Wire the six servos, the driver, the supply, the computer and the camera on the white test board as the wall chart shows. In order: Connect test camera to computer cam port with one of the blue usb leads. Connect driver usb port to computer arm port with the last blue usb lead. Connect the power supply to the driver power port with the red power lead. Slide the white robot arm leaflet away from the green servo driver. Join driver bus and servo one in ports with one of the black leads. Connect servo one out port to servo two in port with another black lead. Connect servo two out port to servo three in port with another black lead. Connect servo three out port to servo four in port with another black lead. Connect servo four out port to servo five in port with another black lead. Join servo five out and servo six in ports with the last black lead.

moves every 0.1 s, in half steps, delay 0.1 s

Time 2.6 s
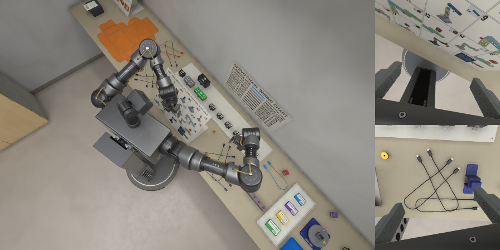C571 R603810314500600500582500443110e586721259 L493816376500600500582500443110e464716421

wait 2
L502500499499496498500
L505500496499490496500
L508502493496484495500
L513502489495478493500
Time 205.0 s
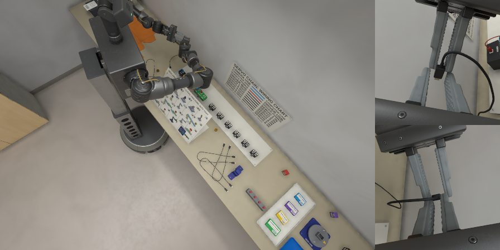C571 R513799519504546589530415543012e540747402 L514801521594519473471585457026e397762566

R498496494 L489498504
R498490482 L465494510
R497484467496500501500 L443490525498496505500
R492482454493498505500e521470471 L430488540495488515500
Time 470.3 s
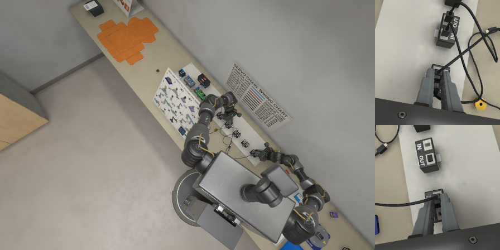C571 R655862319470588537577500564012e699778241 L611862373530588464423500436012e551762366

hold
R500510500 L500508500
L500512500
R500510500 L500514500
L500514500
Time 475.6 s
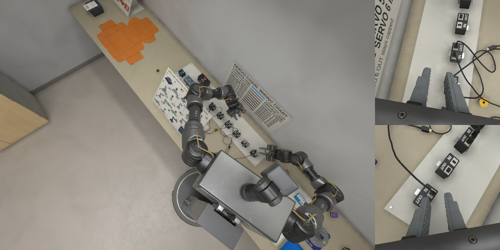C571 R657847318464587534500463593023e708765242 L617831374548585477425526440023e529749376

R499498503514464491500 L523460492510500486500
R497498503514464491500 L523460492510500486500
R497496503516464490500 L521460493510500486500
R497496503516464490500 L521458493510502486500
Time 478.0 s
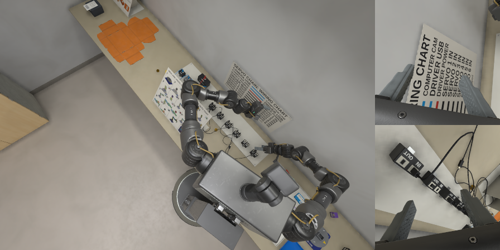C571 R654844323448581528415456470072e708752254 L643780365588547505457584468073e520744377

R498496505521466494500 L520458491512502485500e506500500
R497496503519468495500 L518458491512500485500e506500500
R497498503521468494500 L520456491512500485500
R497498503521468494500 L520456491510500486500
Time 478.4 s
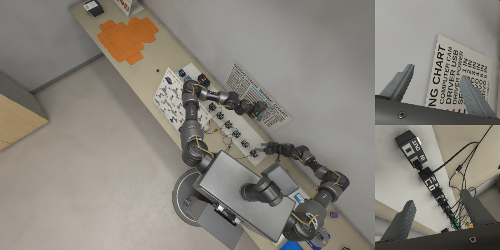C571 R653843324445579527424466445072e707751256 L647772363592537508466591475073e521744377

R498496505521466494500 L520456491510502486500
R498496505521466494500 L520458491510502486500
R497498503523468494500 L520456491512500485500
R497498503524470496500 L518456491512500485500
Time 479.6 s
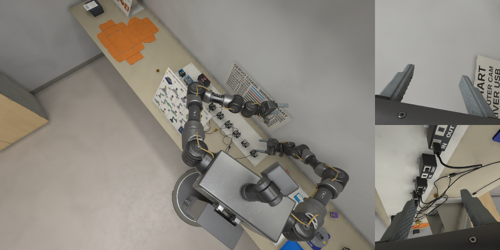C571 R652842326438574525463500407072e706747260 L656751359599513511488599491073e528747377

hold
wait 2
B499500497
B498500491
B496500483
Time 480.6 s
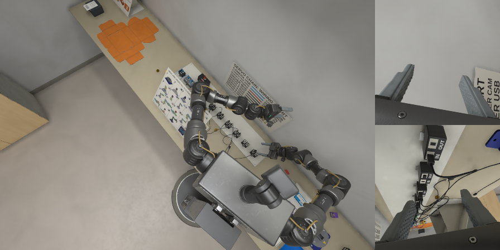C571 R656842318440574529456500410072e706748249 L663752351599513504487599492073e536747377

R501500497 B488501449
L499500498 B486501443
B485501438
L501500496 B484501435
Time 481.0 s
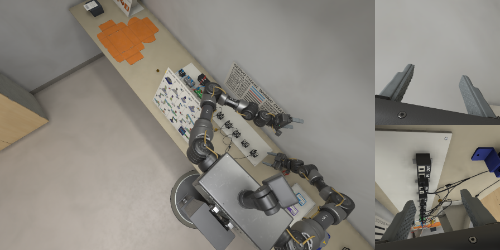C571 R664842301444574537444500417072e704748225 L675751333599513490486599494073e554747376

R499498498 B483501430
B481501424
B480501421
L499498498 B480502418
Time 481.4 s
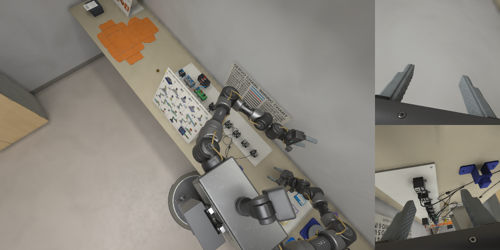C571 R671842275453574548429500430072e695748193 L688752304595513471485599497073e577747370

B479502415
R499500498 B479502413
B478502412
B478502411
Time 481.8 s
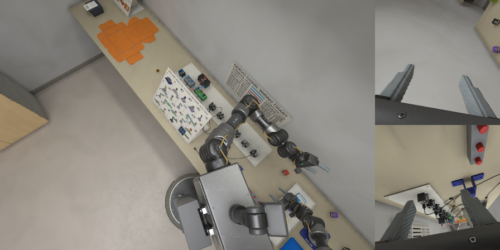C571 R672842242465574558414500449072e675748157 L696752266585513449485599501073e604747357

B478502412
B478502411
B478502411
B479502413
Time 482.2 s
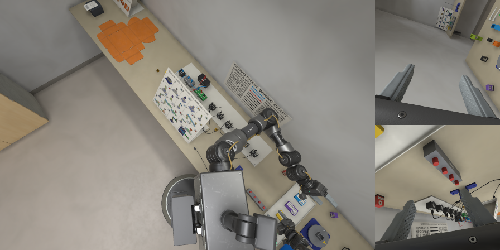C571 R664842208481574565404500472072e646748125 L694751225569513429486599504073e628747337

B479502415
B480502418
B480502421
B481502424
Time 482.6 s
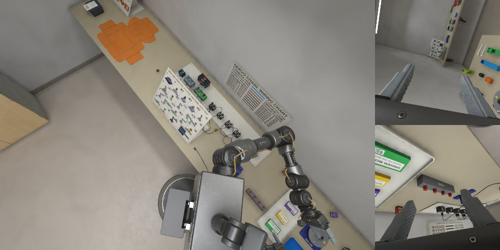C571 R649842178498574567400500497072e611748103 L682751188550513414487599508073e646747312

B482502429
B484501433
R501500502 B485501438
L501500504 B486501443
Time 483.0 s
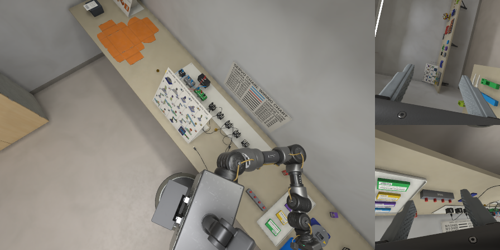C571 R631842157512574566402500518072e578748091 L664751159531513406489599510073e656747288

B487501448
B489501454
B490501460
R503500501 B492501467
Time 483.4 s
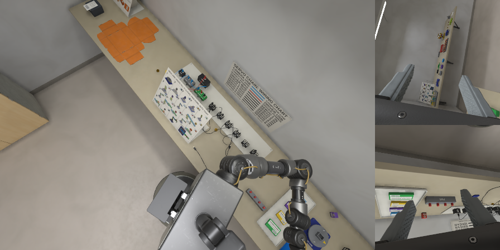C571 R615842144522574564405500532072e553748087 L648751141516513402491599512073e659747270

L503500501 B494501474
L503500503 B496501481
B497501487
R501500502 B498501494
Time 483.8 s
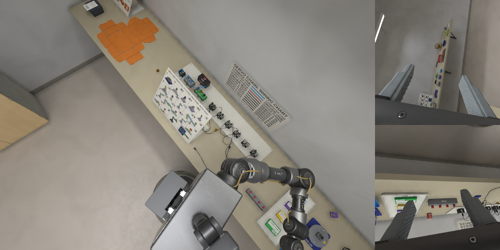C571 R606842138527574562408500540072e539748086 L639751133509513401492599513073e660747261

L501500502 B492501494
R501500502 B480501488
B465501482
B453501479
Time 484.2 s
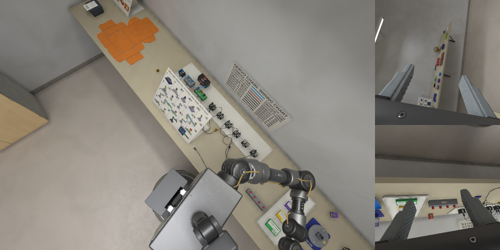C571 R601843138528574561410499543072e532748088 L635752131505514401492599513073e658747259

L484492508 B443501473
B438502468
R497496503 B437502467
B441501469
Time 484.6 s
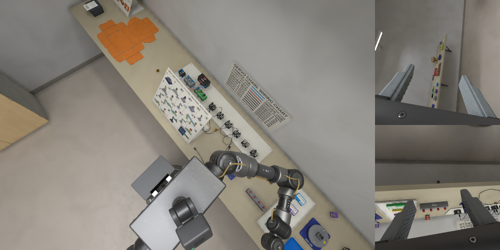C571 R576842146534574558413500550072e504748101 L608751137497513401493599513073e644747261

B449501474
B460501478
B473500485
B488500496
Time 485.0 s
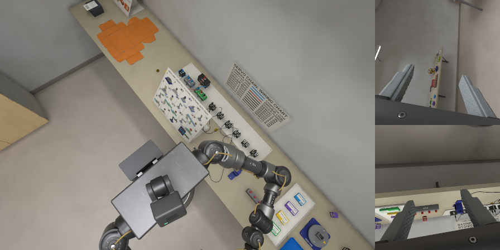C571 R552842155539574555418500557072e476748116 L583751143489513402495599514073e630747264

R506502498 B496500504
B497500510
L508504497 B495500518
B492500527
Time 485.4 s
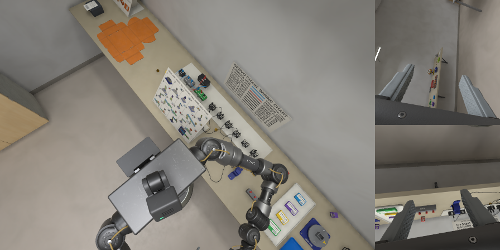C571 R551842158538574555418500557072e475748119 L583752146489513401494599514073e627747268

R496496506 L493492511 B489499536
B486499545
R502500506 L504498505 B485499552
B482499559
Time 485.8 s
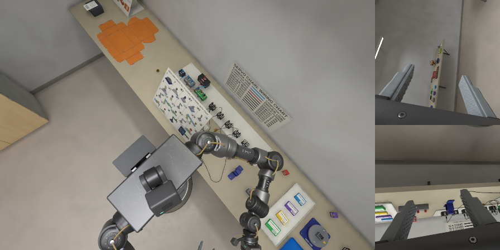C571 R557842168533574559413500549072e486748123 L589751160499513401493599513073e623747285

R503500501 B480499565
B479498571
B477498577
R499498503 L498498505500498500500 B476498582
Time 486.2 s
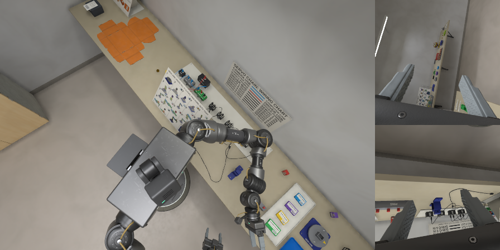C571 R567842189522574564405500532072e505748131 L601752186516513402491599512073e611747315

B475498584
B474497588
B473497588
B473497589
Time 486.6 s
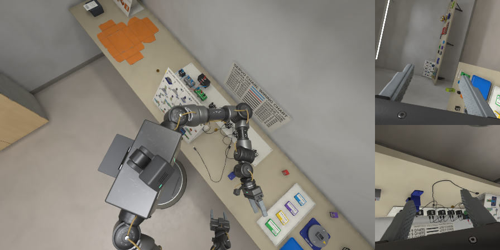C571 R574842218506574567400500509072e527748148 L607752224540513409488599509073e587747352

B474497586
B473497586
B474498583
B475498580
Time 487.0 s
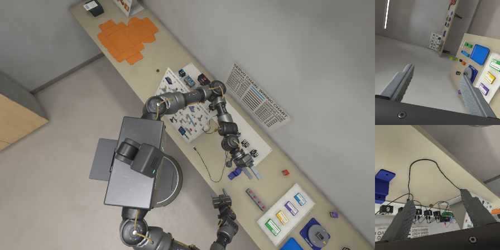C571 R573842251489574566401500483072e546748171 L604751265562513422486599506073e551747383

B476498578
B477498576
L499500498 B479498570
B481498564
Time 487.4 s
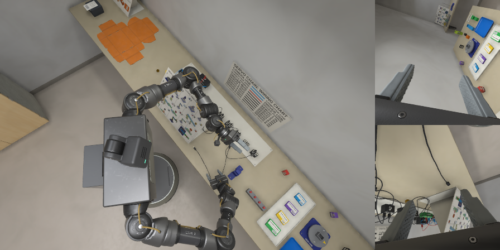C571 R565842279474574562408500462072e557748195 L592751300577513438485599503073e514747403

R501500497 B482498558
L502500495 B484498551
B487499542
B489499536
